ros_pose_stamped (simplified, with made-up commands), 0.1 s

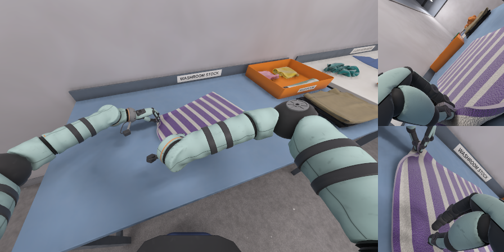R 466 37 847, 9 -1 -100, 99 -9 9, 20, tips 13 37 105, 18 55 106, 3 84 107. L 638 158 842, 27 -43 -86, -45 74 -51, 0, tips 14 -35 105, 19 -42 105, 3 -40 106. Base. Head 0 36. Camera 192 1 1291, 67 0 -74, 0 -100 0
right_pose: {position: {x: 0.4660, y: 0.0367, z: 0.8465}, orientation: {x: 0.736, y: 0.675, z: 0.028, w: 0.034}}
right_gripper: {position: 0.0200}
right_thumb: {thumb_x: 0.0126, thumb_y: 0.0366, thumb_z: 0.1047}
right_index: {index_x: 0.0177, index_y: 0.0549, index_z: 0.1056}
right_middle: {middle_x: 0.0035, middle_y: 0.0836, middle_z: 0.1072}
left_pose: {position: {x: 0.6380, y: 0.1578, z: 0.8421}, orientation: {x: -0.262, y: 0.929, z: -0.252, w: 0.072}}
left_gripper: {position: 0.0000}
left_thumb: {thumb_x: 0.0136, thumb_y: -0.0352, thumb_z: 0.1048}
left_index: {index_x: 0.0187, index_y: -0.0416, index_z: 0.1054}
left_middle: {middle_x: 0.0035, middle_y: -0.0398, middle_z: 0.1057}
base: {forward: 0.0000, left: 0.0000, turn_left: 0.000}
head: {pan: 0.000, tilt: 0.620}

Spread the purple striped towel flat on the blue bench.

right_pose: {position: {x: 0.4658, y: 0.0367, z: 0.8467}, orientation: {x: 0.736, y: 0.675, z: 0.028, w: 0.034}}
right_gripper: {position: 0.0227}
right_thumb: {thumb_x: 0.0121, thumb_y: 0.0371, thumb_z: 0.1046}
right_index: {index_x: 0.0185, index_y: 0.0549, index_z: 0.1048}
right_middle: {middle_x: 0.0036, middle_y: 0.0899, middle_z: 0.1056}
left_pose: {position: {x: 0.6380, y: 0.1579, z: 0.8420}, orientation: {x: -0.262, y: 0.929, z: -0.251, w: 0.072}}
left_thumb: {thumb_x: 0.0189, thumb_y: -0.0733, thumb_z: 0.0795}
left_index: {index_x: 0.0133, index_y: -0.0147, index_z: 0.0883}
left_middle: {middle_x: 0.0044, middle_y: -0.0266, middle_z: 0.0971}
base: {forward: -0.0001, left: 0.0002, turn_left: 0.000}
head: {pan: 0.000, tilt: 0.618}
